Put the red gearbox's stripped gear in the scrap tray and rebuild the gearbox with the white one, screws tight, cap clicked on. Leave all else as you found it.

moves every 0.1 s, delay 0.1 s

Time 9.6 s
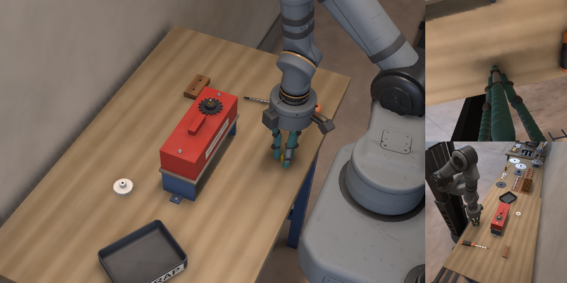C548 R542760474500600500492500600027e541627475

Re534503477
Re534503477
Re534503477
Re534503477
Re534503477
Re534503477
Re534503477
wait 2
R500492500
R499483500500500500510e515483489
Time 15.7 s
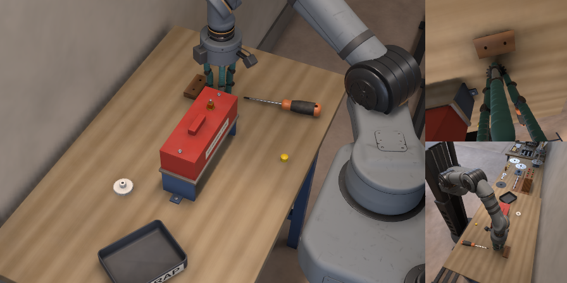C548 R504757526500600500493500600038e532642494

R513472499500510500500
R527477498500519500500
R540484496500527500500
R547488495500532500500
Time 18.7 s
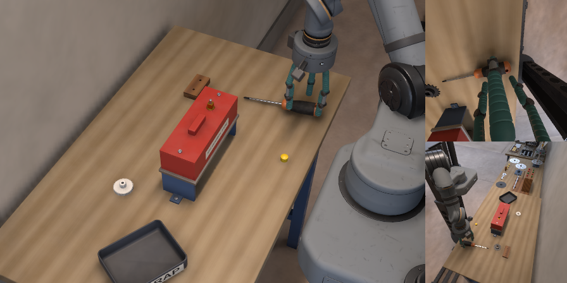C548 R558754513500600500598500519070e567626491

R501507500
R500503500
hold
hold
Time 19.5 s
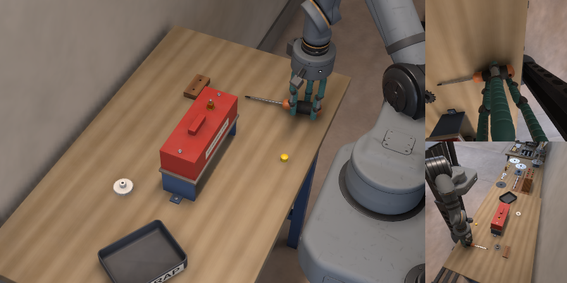C548 R558758513500600500598500519044e566630493

R501494500
R504489501
R514490504500502500500
R526494507500504500500
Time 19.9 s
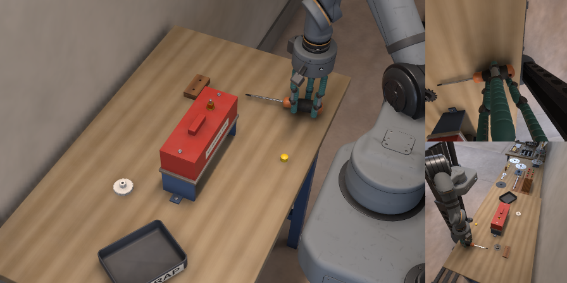C548 R559756513501600500598499519043e569627492

R538497511500506501500
R544499513500508501500
R540500511500507500500
R530501509500505499500
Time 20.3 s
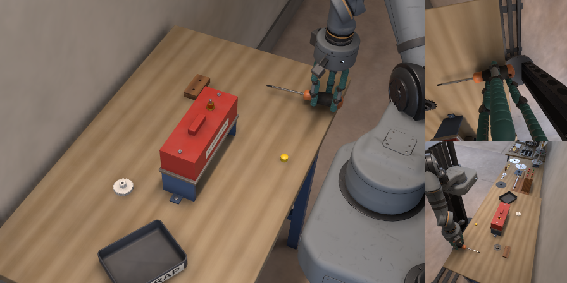C548 R574754517499600500599501510043e580627493

R516506505
R506510502
R502509501501501500500
R501506500
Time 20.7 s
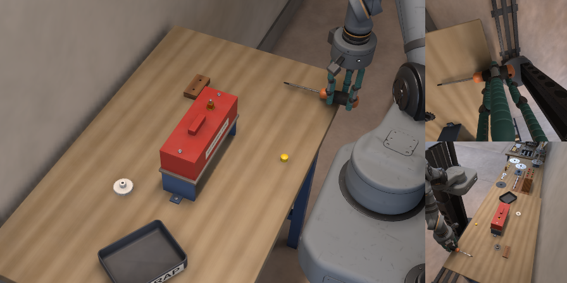C548 R582757520500600500600500506043e586630495

hold
hold
R499501500
hold
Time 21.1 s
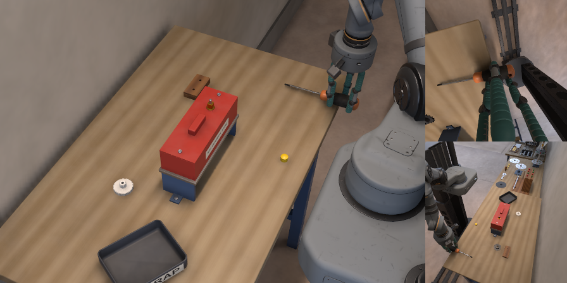C548 R583758520500600500600500505043e586631496

R500500500
hold
hold
hold
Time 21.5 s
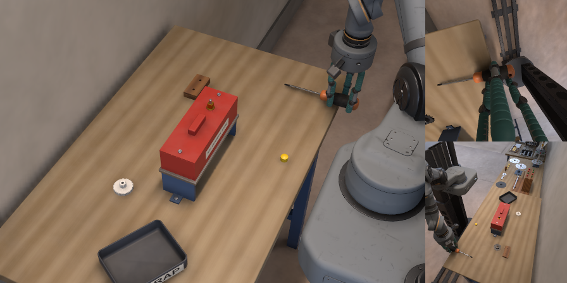C548 R583758520500600500600500505043e586631496

R500500500500500500522
hold
hold
hold
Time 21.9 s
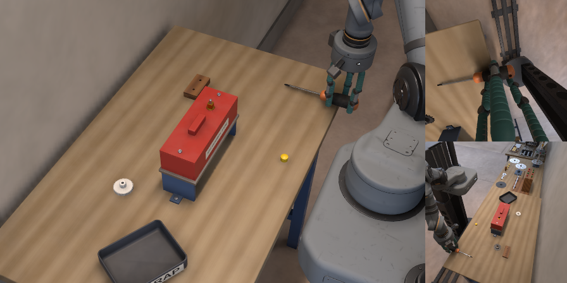C548 R583759520500600500600500505053e586631496

hold
hold
hold
R500494500
R500486500
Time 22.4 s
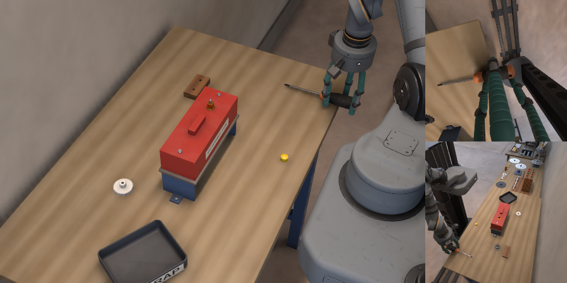C548 R583758520500600500600500505066e586631496

R500477500500501501500e501482491
R501472499499503504500
R505478497497509511500
R510489496495517519500e540499496
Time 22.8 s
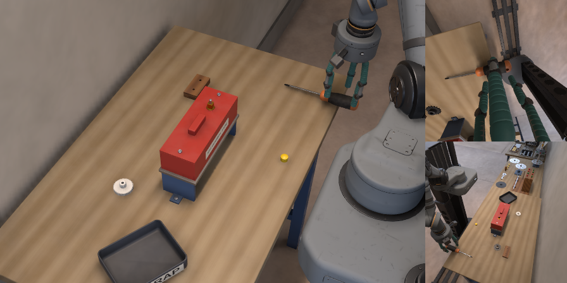C548 R583749520497600500600503503066e588624491

R513496496495521524500e548506502
R512499497496521527500e554512502
R511500497499519528500e556518501
R513502497503515527500e557524500
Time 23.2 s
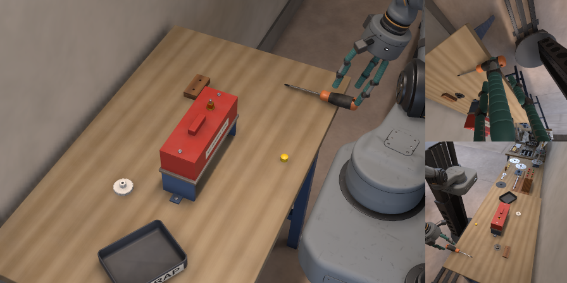C548 R587746517465594499591534475066e607625490

R513505496507511526500e558531498
R513508496511507525500e559540495
R512509495514505524500e557549491
R512510495516504523480e553558487
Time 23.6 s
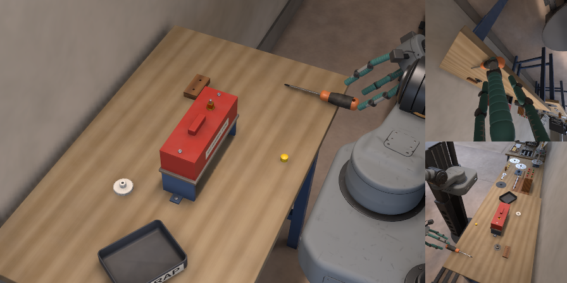C548 R592748516432572515565568466066e632639489

R509511496516504523500e542564483
R507513497515506523500
R504514498514507522500
R504513498513507520500e512570478
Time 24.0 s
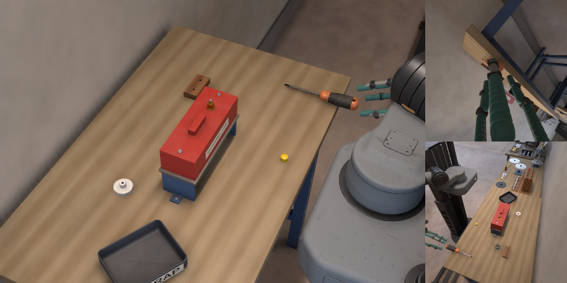C548 R597753514414538534534592482054e651667482

R502510499510506516500e499557481
R499507500506504510500
R500504500503502505500
hold
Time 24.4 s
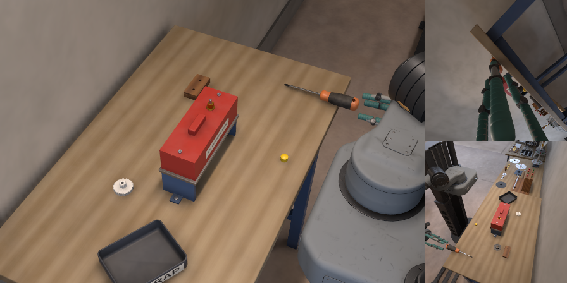C548 R598757514411510545509599495046e653692475

hold
hold
hold
hold
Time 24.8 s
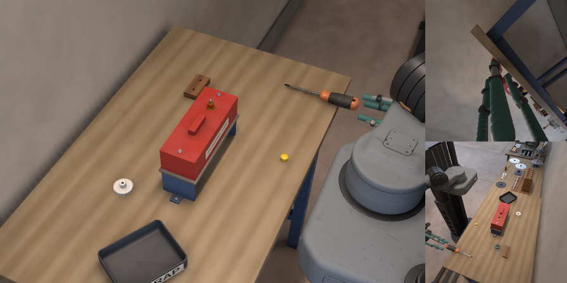C548 R598758514412509546508600496046e653694474

hold
hold
R492502504501500501500
R485504508501500502500
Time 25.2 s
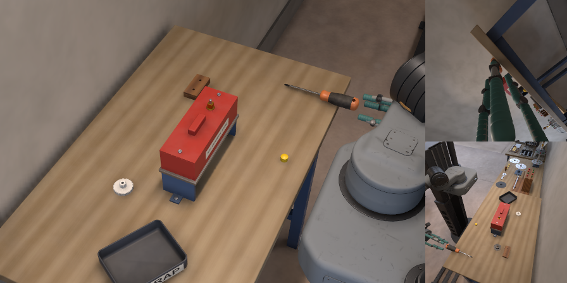C548 R598758514412509546508600496046e653694475

R478504511500500502500
R478502512
R483501508
R491501505500500500474
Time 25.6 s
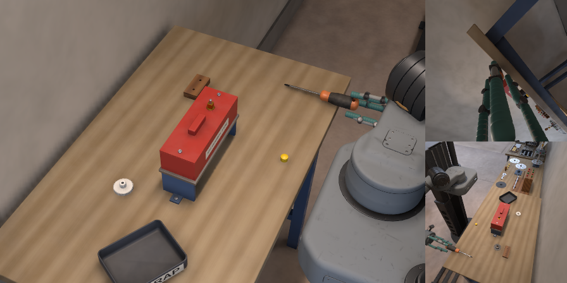C548 R590759518411506546505600497046e648696479

hold
R499500501
hold
R499500500
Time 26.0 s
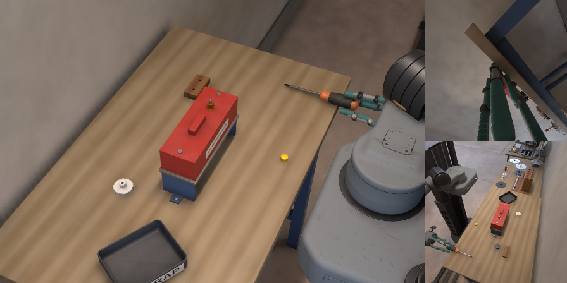C548 R587759519411506546505600497034e646696481

hold
hold
hold
hold
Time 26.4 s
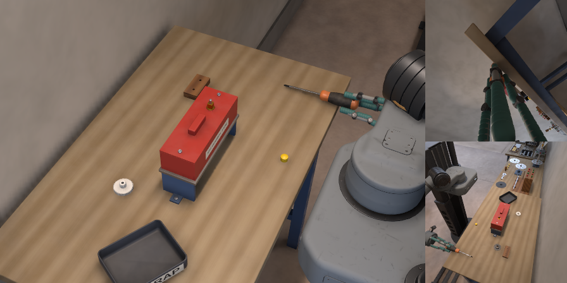C548 R587759519411506546505600497032e646696481

R498494501
R494486503500500499500
R484478508499500497500
R475473513497500495500
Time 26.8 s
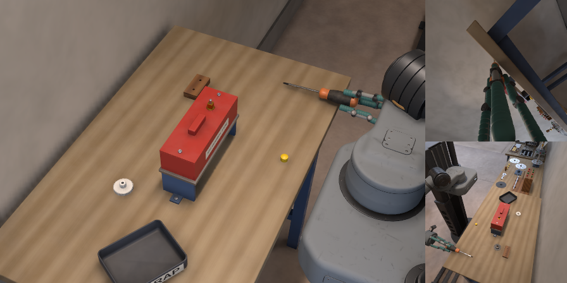C548 R586756520412507546506600497031e646693482

R469468514495499494500
R469464512492499495500
R472460508487500495500
R475457504483501496500
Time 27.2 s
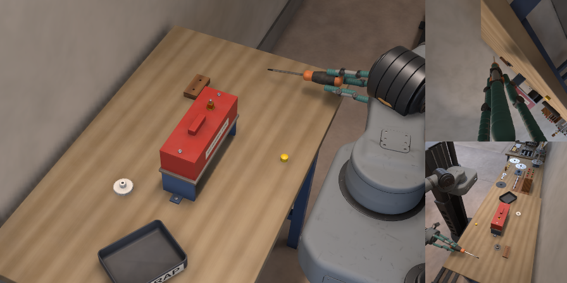C548 R574743526413520545516598488031e637670492

R476455500481501496500
R478455499480501496500
R478454499479501496500
R477454499478502496500
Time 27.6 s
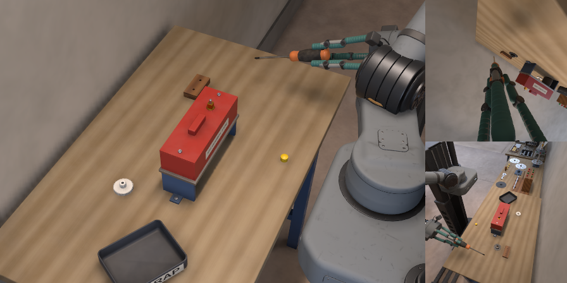C548 R563724527417539539523589460031e619636491

R476455499478504496500
R475457498478507496500
R472461495476511494500
R468464493474515492500
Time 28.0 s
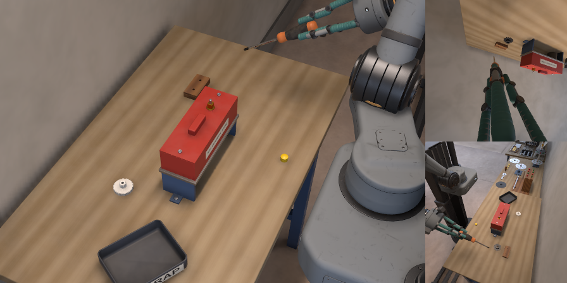C548 R552702526424560526526564428031e588609474

R464468491474519491500
R463472489474521490500e442488462
R463474487474524489500e441495470
R461476485474526488500e447498477
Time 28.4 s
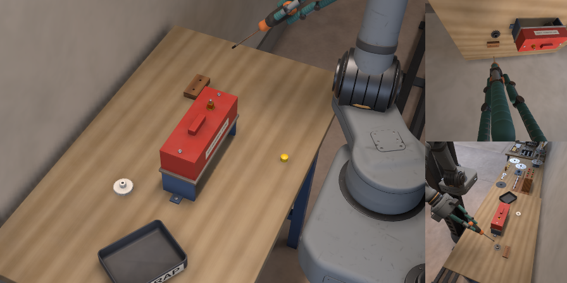C548 R538690522439577519512532406031e569603460

R461478482475529487500e455500480
R462481479477532487500e462500482
R462485476481536487500
R462490473485539485500
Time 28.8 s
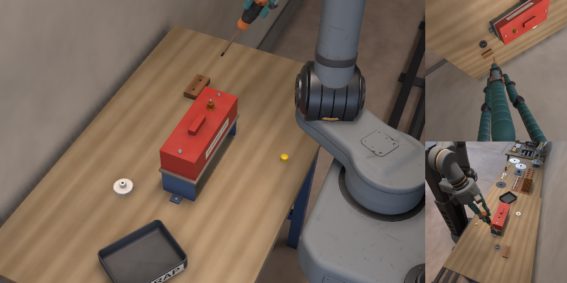C548 R519680513465593508466495406031e544602448

R463493470488540484500
R465494469490540484500
R472498475492533487500
R481503483494523490500
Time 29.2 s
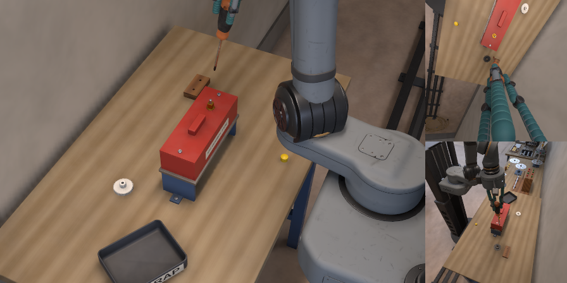C548 R505676502490599504422495438031e533603443

R491509491497513495500
R497513497499505499500
R500509499
R500503500
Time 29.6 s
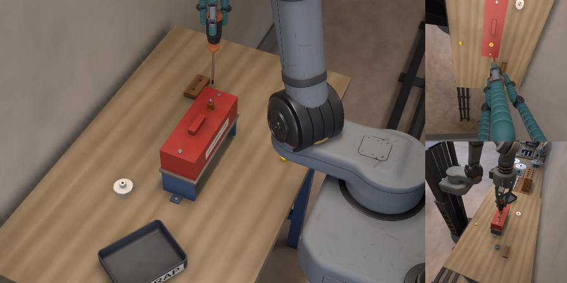C548 R499680497500600500410500457031e526605444

hold
R500500500
hold
hold
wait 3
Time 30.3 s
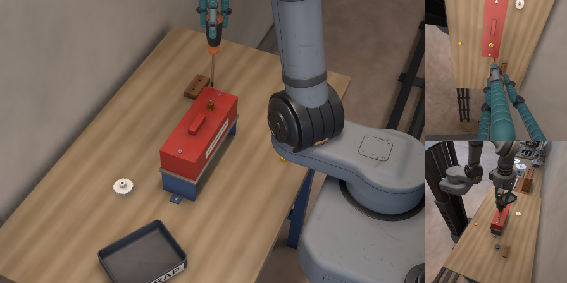C548 R499681497500600500410500457031e526605444

R501500499
R502501498
R504502498
R505503498
R505503498
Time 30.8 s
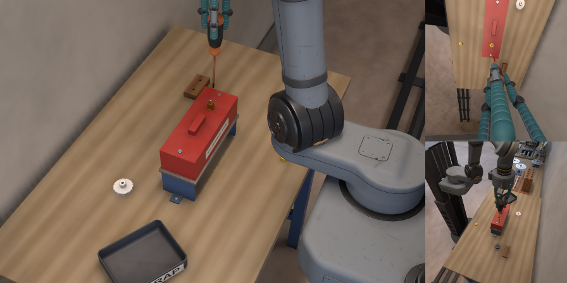C548 R500681496500600500410500457031e527605443

R504502497
R504503497
R504503498
R503503498
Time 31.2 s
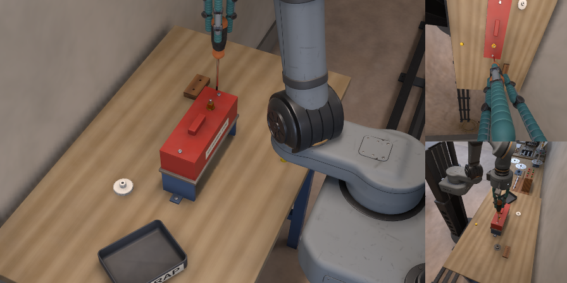C548 R502683495500600500410500457031e527604442

R502503499
R501504500
R501505500
R500505500
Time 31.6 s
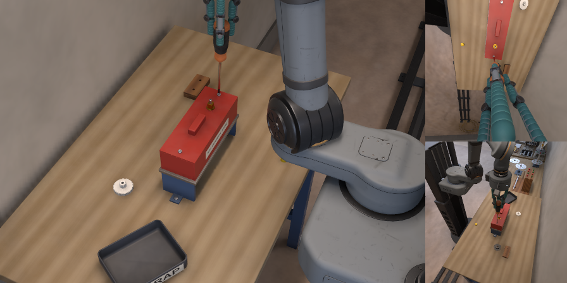C548 R503684495500600500410500457031e528604441

R500500500
hold
hold
hold
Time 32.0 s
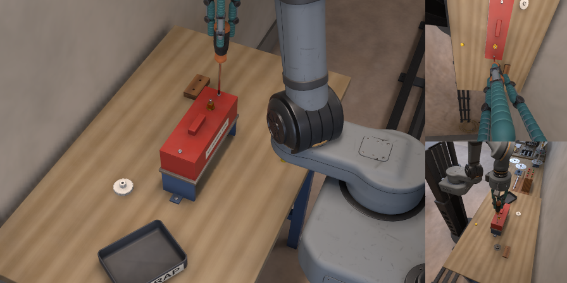C548 R503685495500600500410500457031e528604441

hold
hold
R501501501500477499500
R501502501500454499500
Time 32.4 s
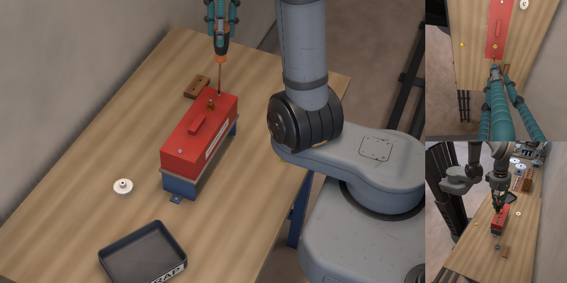C548 R503685495500600500410500457031e528604441

R502503502500446500500
R502503502500445500500
R501502502500445499500
R500501502501445499500
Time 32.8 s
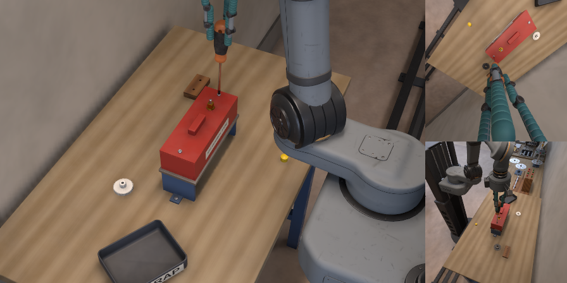C548 R504685495499600500464500407031e530604443

R500502502501445500500
R501502502500445500500
R500502502500445500500
R499502502501445499500
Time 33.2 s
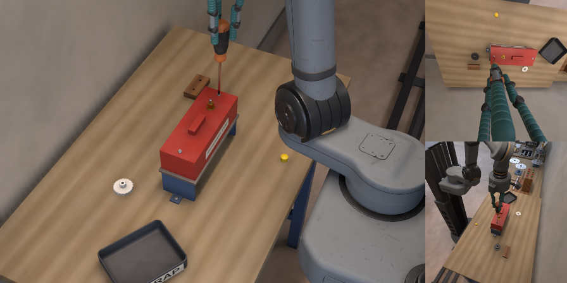C548 R504685496499600500545500411031e532603445

R498502501501446499500
R499502502501446500500
R499502502500445500500
R498502501500445500500
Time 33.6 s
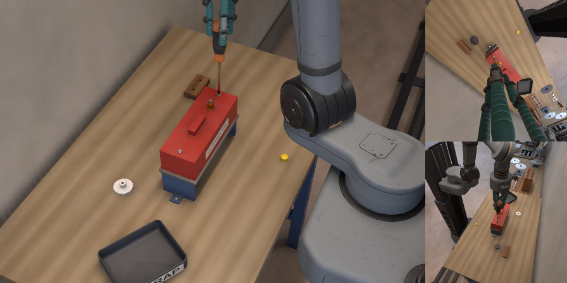C548 R503685496500600500596500473031e534603447

R498502500500445500500
R498502499500445500500
R498502499500445500500
R499502499500449500500
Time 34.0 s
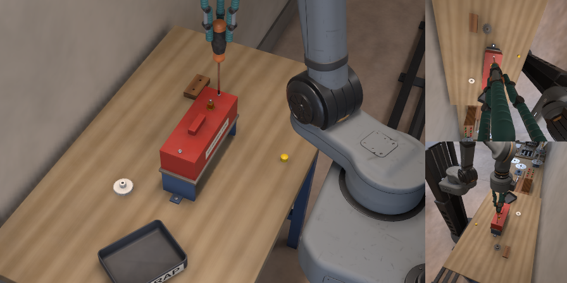C548 R503685496500600500585500553031e537603449

R499502500500468500500
R500502500
hold
hold
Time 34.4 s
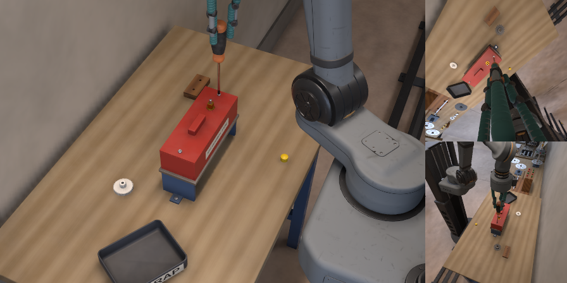C548 R502685496500600500549500587031e538603450

R500501500500476500500
R500501499500451500500
R500501499500443500500
R500501498500443500500
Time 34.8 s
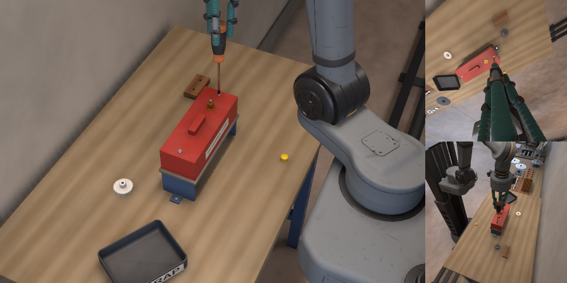C548 R502685496500600500515500599031e540603451

R500501498500442499500
R500501498500442499500
R501501499500442500500
R502501499500446500500
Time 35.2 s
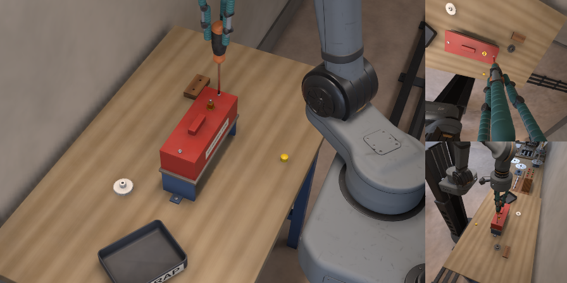C548 R502685495500600500433500575031e543603453

R501499499500467500500
R500498500500493499500
R499498500500523499500
R499499500500547500500
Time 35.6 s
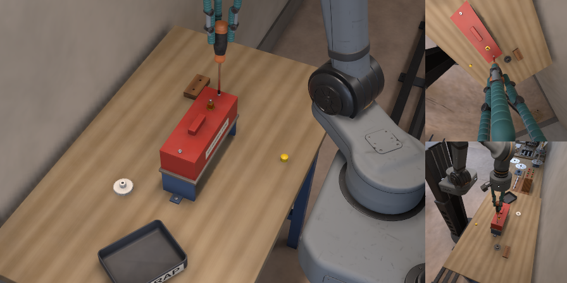C548 R503685495500600500406500534031e544603454

R499499501500557500500
R499500502500558500500
R499500502500558500500
R500500502500558500500
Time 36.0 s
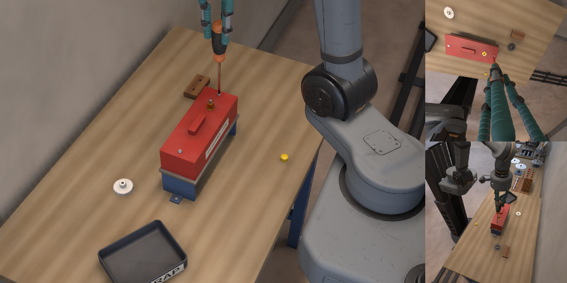C548 R502684495500600500458500591031e542603452

R500499501500558500500
R501500501500558500500
R501500502500559500500
R501500501500559500500
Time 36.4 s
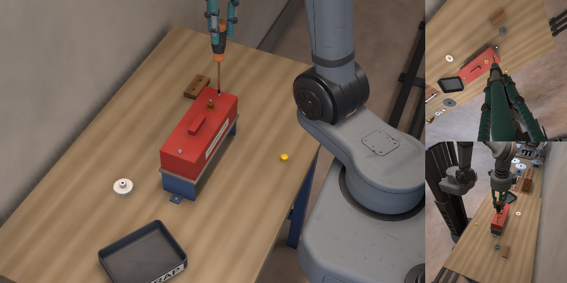C548 R502684496500600500544500590031e539603451

R501500501501558500500
R502500500501558500500
R502499500500558500500
R502499500500559500500
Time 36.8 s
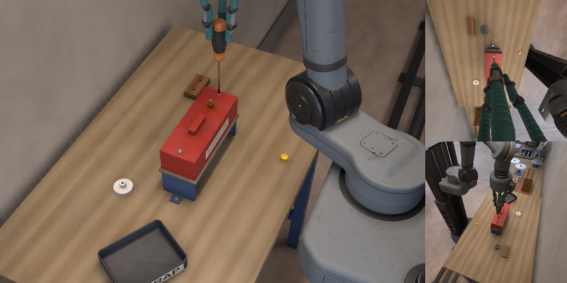C548 R503685496500600500598500522031e536603448

R501500500500559500500
R501500499500558500500
R501500498500558500500
R501500498500559500500
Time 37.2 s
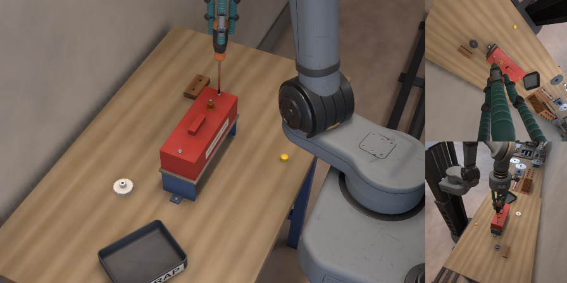C548 R504684496500600500578500438031e533603446

R500500499500559500500
R500500499500558499500
R500501498500557499500
R500503498500554500500
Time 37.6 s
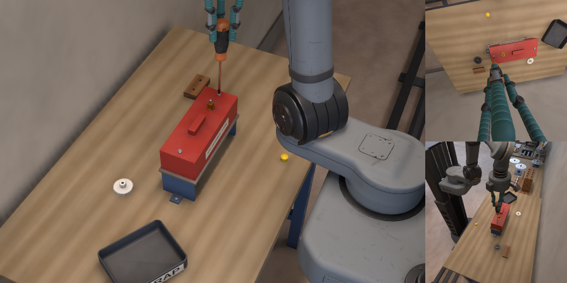C548 R504685495500600500501500400031e530603443

R500502499500533500500
R500501500500511499500
R500501501500502499500
hold
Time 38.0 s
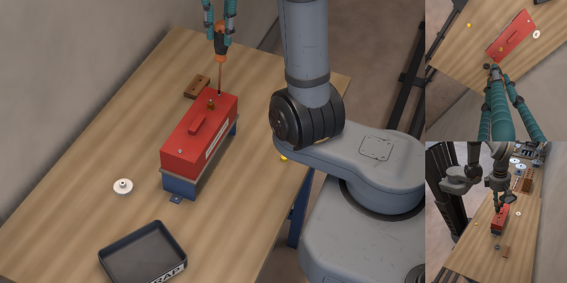C548 R504685495500600500451500413031e529604442

hold
R501501501501475499500
R501501501501450499500
R501501502500441499500
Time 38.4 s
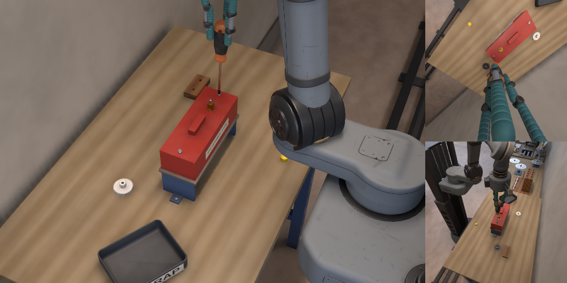C548 R504685495500600500464500407031e529604442

R501501503500441499500
R500501502500441499500
R500501502501441499500e510499507
R500502502501440500500
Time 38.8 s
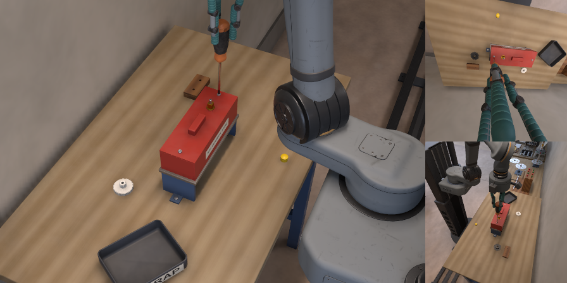C548 R504685496500600500549500413031e531603445

R500502502500440500500
R499502502500441500500
R498502501500441499500
R498501500500440499500
